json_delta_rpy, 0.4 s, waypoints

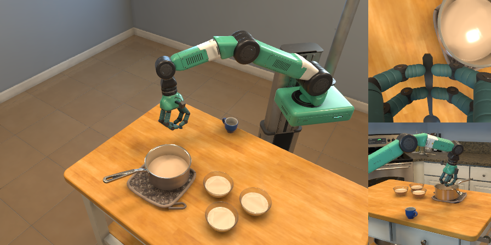R 163 -613 143, 24 12 -96, 46 -89 1, 7, tips 18 -13 130, 18 10 129, -18 9 129, -18 -10 130. Camera 1124 -741 985, -75 13 -64, 16 99 0

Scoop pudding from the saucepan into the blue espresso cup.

{"arm": {"position": {"x": 84.0, "y": -21.0, "z": 48.3}, "rotation": {"roll": 3.8, "pitch": -10.8, "yaw": -11.1}, "grip": 0.00, "thumb": {"thumb_x": 0.0, "thumb_y": 2.8, "thumb_z": -1.7}, "index": {"index_x": 0.0, "index_y": -4.7, "index_z": -2.7}, "middle": {"middle_x": 0.0, "middle_y": -2.1, "middle_z": -1.7}, "ring": {"ring_x": 0.0, "ring_y": 0.8, "ring_z": -0.5}}}
